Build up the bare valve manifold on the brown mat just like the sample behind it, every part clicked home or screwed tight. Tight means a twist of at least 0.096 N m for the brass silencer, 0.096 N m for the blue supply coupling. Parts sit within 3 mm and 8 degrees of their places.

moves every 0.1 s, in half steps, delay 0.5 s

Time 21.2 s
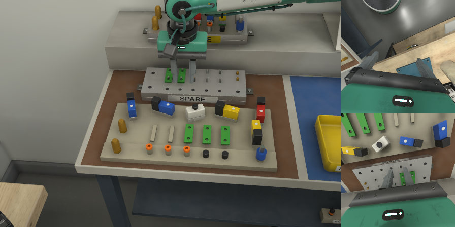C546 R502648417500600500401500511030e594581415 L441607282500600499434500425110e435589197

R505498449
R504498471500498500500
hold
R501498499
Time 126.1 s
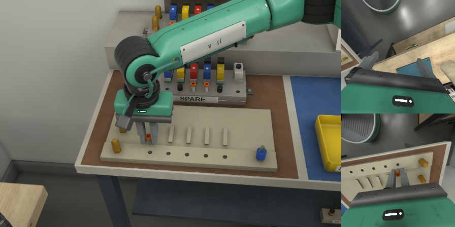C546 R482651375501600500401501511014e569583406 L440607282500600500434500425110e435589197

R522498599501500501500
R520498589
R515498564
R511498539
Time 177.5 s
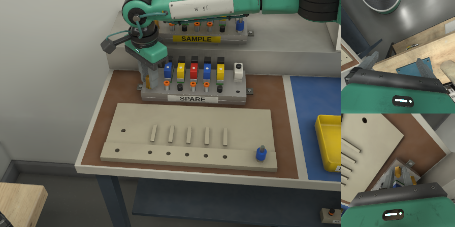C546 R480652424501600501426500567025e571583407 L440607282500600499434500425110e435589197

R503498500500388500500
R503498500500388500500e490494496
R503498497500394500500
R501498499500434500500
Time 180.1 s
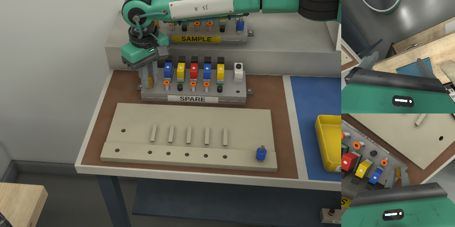C546 R480653423501600500417501444016e571582407 L440607282500600500434500425110e435589197

R506498502500614500500
R506498502500614500500
R506498502500612500500
R506498502500614500500
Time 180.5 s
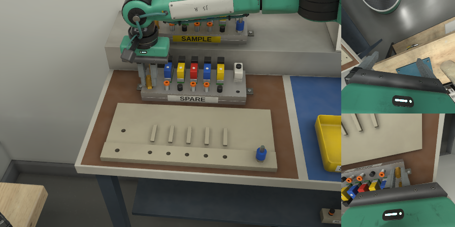C546 R480653423501600500403501524016e571583407 L440607282500600500434500425110e435589197

R504498501500616500500
R504498501500614500500e493496496
R504498501500614500500
R506498502500612500500
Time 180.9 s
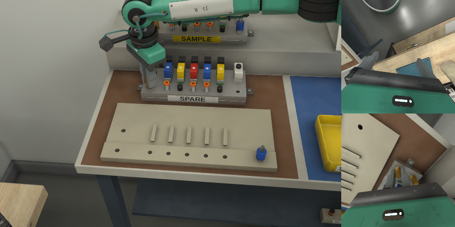C546 R480653423501600500452500588016e571583407 L440607282500600500434500425110e435589197

R504498501500612500500
R504498501500614500500
R504498501500614500500
R504498501500612500500
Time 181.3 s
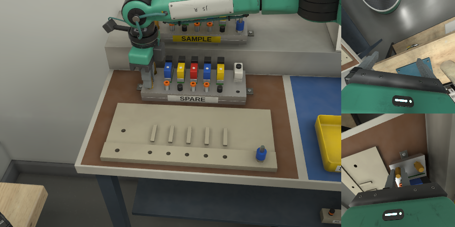C546 R480653423501600500534499594016e571583407 L440607282500600500434500425110e435589197

R504498501500612500500
R504498501500614500500
R504498501500612500500
R504498501500614500500
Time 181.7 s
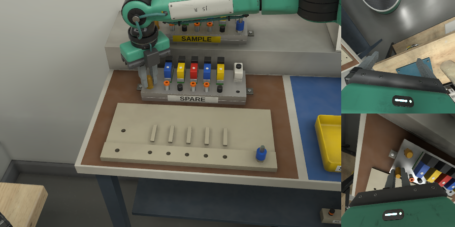C546 R480653423501600500592499538016e571583407 L440607282500600500434500425110e435589197

R504498501500612500500
R504498501500612500500
R504498501500606500515
R504498501500566500509
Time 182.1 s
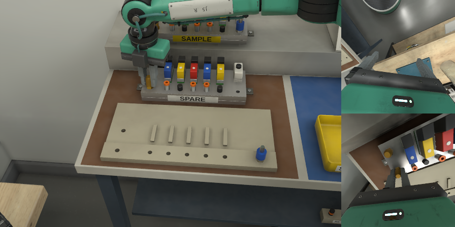C546 R480653423501600500590499457016e571584407 L440607282500600500434500425110e435589197

R504498501500524500500
hold
R501498499500492500500
R501498499500454500500
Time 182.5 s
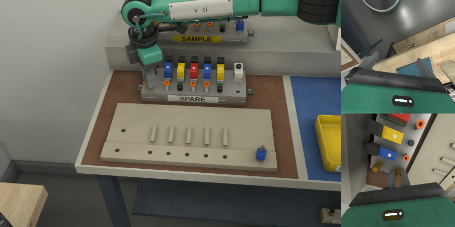C546 R480653423501600500530500405016e571584407 L440607282500600500434500425110e435589197

R501498499500412500500e496494496
R503498497500392500500
R504496498500390500500
R503496500499390501500
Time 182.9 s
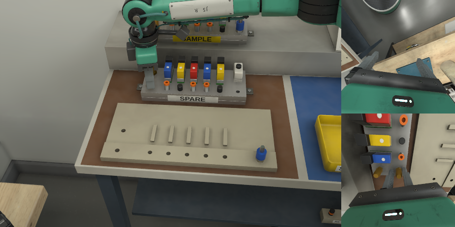C546 R480653424501600500511500401025e571584407 L441607282500600499434500425110e435589197

R503498500499390501500
R503498500501388501500
R503498500501390501500
R503498500500388500500
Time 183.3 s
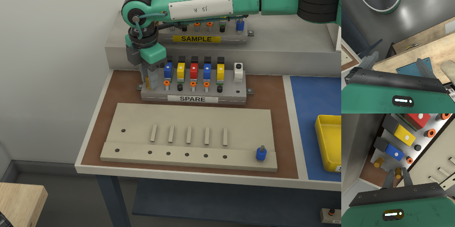C546 R480653423502600500568499426025e571583407 L440607282500600499434500425110e435589197

R503498500500388500500
R501498499500390500500
R503498500500390500500
R503498500500390500500
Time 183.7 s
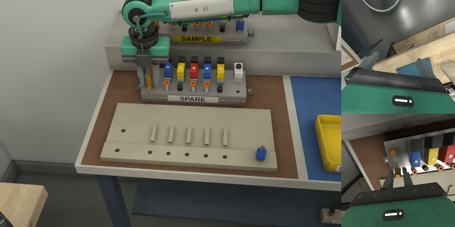C546 R480653424501600500600499500025e571584407 L440607282500600499434500425110e435589197

R503498500500388500500
R501498499499388501500
R501498499499390501500
R503498500500388500500
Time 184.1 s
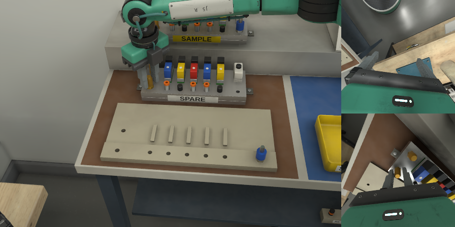C546 R480653424501600500568499573025e571583407 L440607282500600499434500425110e435589197

R503498500500390500500
R503498500500388500500
R504498498500396500500
R504498498500436500500e494494498
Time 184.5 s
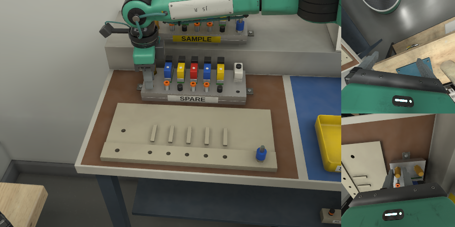C546 R480653424501600500491500600025e571583407 L440607282500600499434500425110e435589197

R503498500500476500500
hold
R501498499499500501475
hold
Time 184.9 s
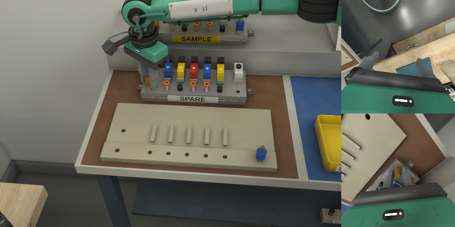C546 R480653424501600500421501562025e571583407 L440607282500600499434500425110e435589197

hold
hold
hold
hold
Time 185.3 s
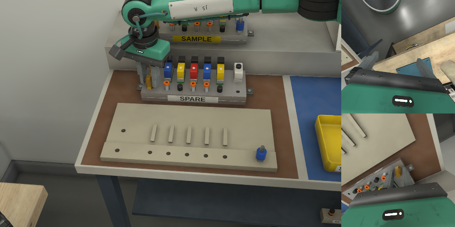C546 R480653424501600500411501545025e571582407 L440607282500600500434500425110e435589197

R503498500500546500500
R503498500500592500500
R503498500500610500500
R503498500500610500500
R503498500500612500500
R503498500500612500500
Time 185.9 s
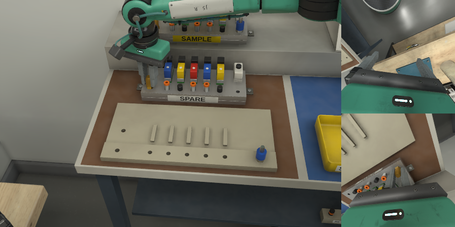C546 R480653424501600500413501549016e571582407 L440607282500600499434500425110e435589197

R503498500500612500500
R503498503500612500500
R503498503500610500500
R503498503500610500500
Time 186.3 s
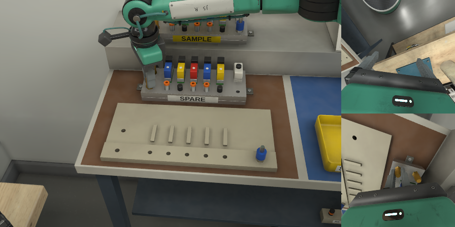C546 R480653423501600500474500597016e571583407 L441607282500600500434500425110e435589197

R503498503500612500500
R503498503500612500500
R503498503500612500500
R504498504500610500500
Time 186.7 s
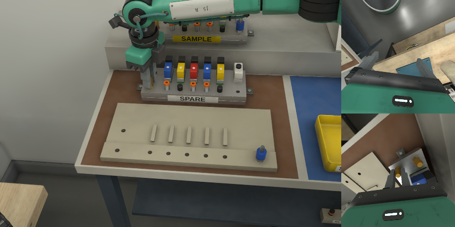C546 R480653423501600500554500584016e571583407 L440607282500600500434500425110e435589197

R504498504500610500500
R504498504500612500500e490498496
R506498502500612500500
R506498502500606500500
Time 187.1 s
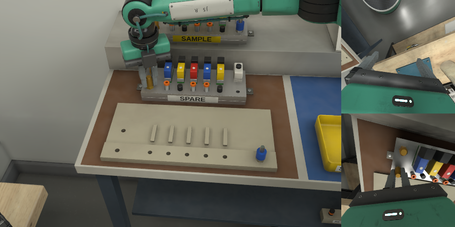C546 R480653423501600500599499517016e571584407 L440607282500600500434500425110e435589197

R503498500500568500500
R501498498500526500500
hold
hold
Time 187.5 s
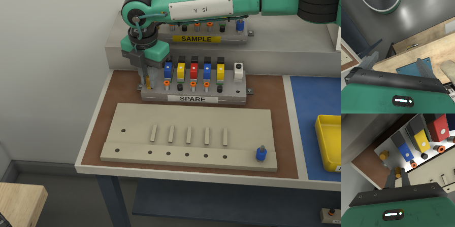C546 R480653423501600500580499440017e571584407 L440607282500600500434500425110e435589197

R501498498500502500515
R501498498500502500509
hold
R503498500
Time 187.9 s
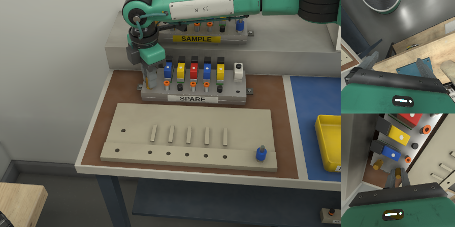C546 R480653424501600500551500414016e571584407 L441607282500600499434500425110e435589197

hold
hold
hold
R503482500499500501507
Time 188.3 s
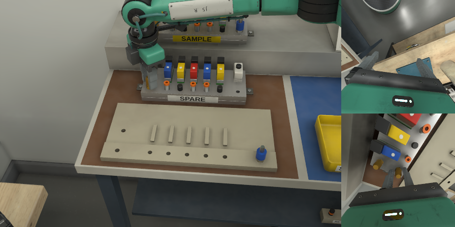C546 R480653424501600500550500413025e571584407 L440607282500600499434500425110e435589197

R504464498499498501500
R509456492500488500500
R517460483500472500500
R531474471500446500500
R542490462500424500500
R552498453500406500500
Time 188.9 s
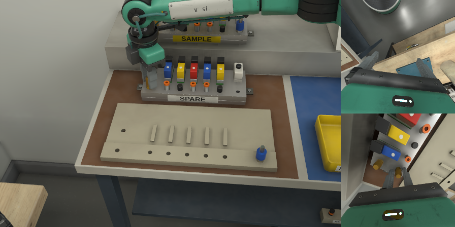C546 R480652424501600500550499413029e571583407 L440607282500600499434500425110e435589197

R556500448500398500500
R558500447500396500500
R559500445500392500500e545494513
R558498447499394499500e546492511
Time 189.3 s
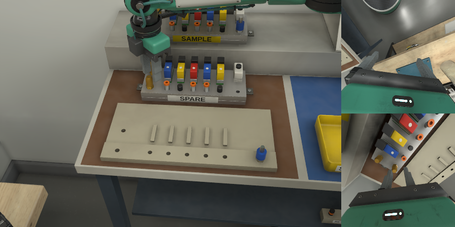C546 R483644420501600500568500426032e576579410 L440607282500600500434500425110e435589197

R558498447499394499500e540496509
R559498448499394499500e542500507
R560498447499392499500e537496506
R559498445499394499500e540496506
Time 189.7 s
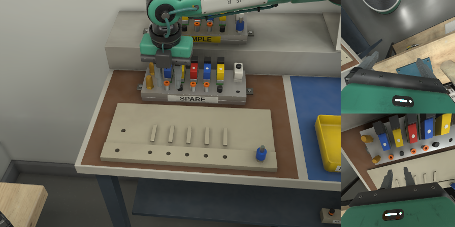C546 R495644410500600501600500491032e587579413 L441607282500600500434500425110e435589197

R556498445500394500500e534502504
R558498447500392500500e534494504
R559500445499392499500
R559498445499392499500
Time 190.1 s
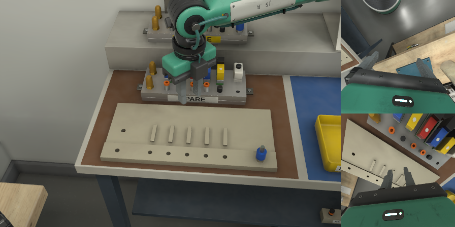C546 R507644398501600500576499565032e598578416 L440607282500600500434500425110e435589197

R558498447499392499500
R559500448499394499500
R558500447499396499500e526494501
R554500451499402499500e523490501
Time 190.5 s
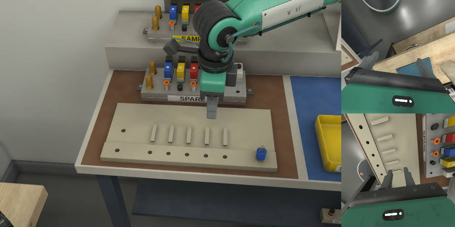C546 R519644387501600501507499600032e606577417 L441607282500600499434500425110e435589197

R547502456500412500500
R535510467500436500500
R524518479499460499500
R512512492499480499500
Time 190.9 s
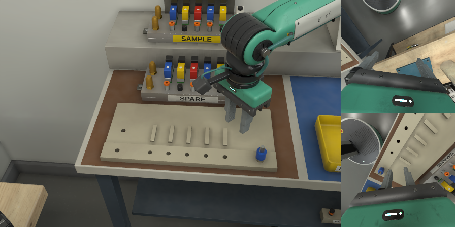C546 R531644376501600500433500574032e613577417 L441607282500600500434500425110e435590197

hold
R501498499
hold
hold
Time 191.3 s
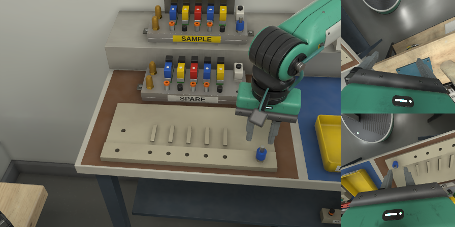C546 R541645366501600501402500520032e617576417 L441607282500600499434500425110e435589197

hold
hold
R499500499
hold
R501498499
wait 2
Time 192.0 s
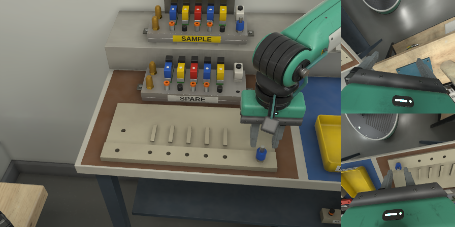C546 R542646365501600500401501511032e618577417 L441607282500600499434500425110e435589197

R503514500
R503530500
R503538500
R503540500
R503530500
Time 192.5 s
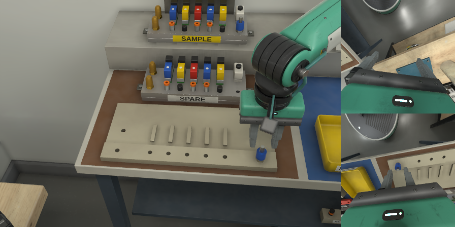C546 R542647365501600500401501511032e617577417 L441607282500600499434500425110e435589197

R503518500
hold
hold
hold
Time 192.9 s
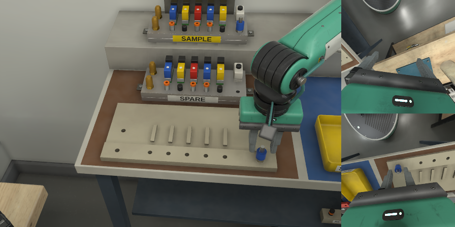C546 R542652365501600500401501511032e617580417 L441607282500600499434500425110e435589197

R501498499501500501468
hold
hold
hold
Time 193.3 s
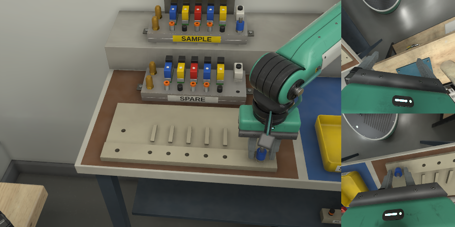C546 R542657365501600500401501511032e617582417 L441607282500600499434500425110e435589197

R501490499
R501474499
R500464506e501476501
R500460518
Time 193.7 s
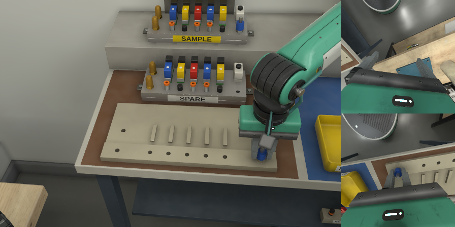C546 R542657365501600500401501511020e617582417 L441607282500600499434500425110e435589197

R497468543
R493484568
R492496591
R491498604
R490498608
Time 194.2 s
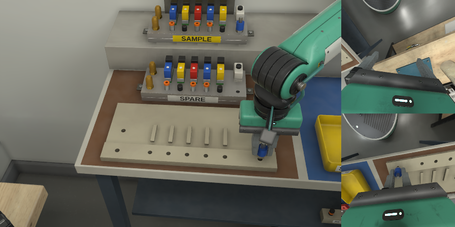C546 R542652366501600501401501511020e617579417 L441607282500600499434500425110e435589197

R488498610
R490498606e506492500
R491498598
R492498578
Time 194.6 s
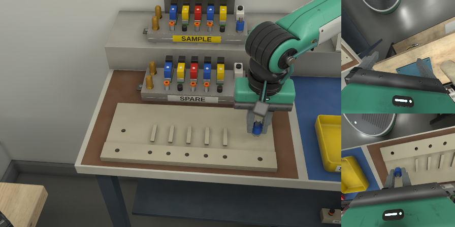C546 R540648380501600500401501511020e624577416 L441607282500600500434500425110e435589197

R495496554
R497496527
hold
R501498499
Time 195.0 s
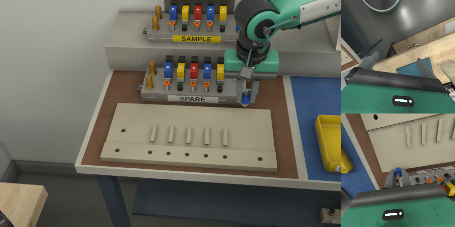C546 R538649403501600500401501511020e628576416 L441607282500600499434500425110e435589197

hold
hold
R500504497
R500510497
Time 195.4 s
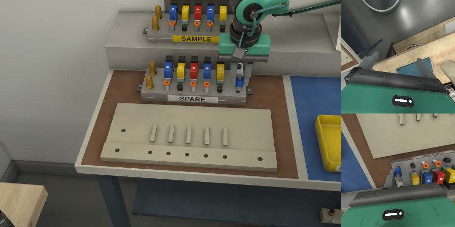C546 R537648416501600500401501511020e628575416 L441607282500600499434500425110e435589197

R503512497
R503508497
R501508499
R501506499
R501504499499500499500
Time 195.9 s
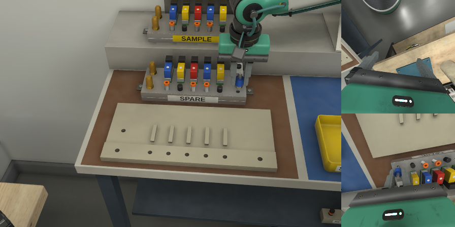C546 R536649416501600500401501511020e628576416 L441607282500600499434500425110e435589197

hold
hold
hold
R501500499500542500500
